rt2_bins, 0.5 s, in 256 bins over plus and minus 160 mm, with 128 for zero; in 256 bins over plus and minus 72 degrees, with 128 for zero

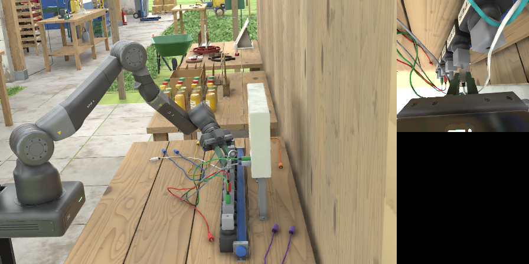R 678 176 135, 41 -71 -57, 86 50 0, 15. Base. Camera 742 -1509 794, -9 95 -31, 100 7 -7

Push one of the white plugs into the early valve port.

0 127 128 113 128 128 128 255 128 128 128
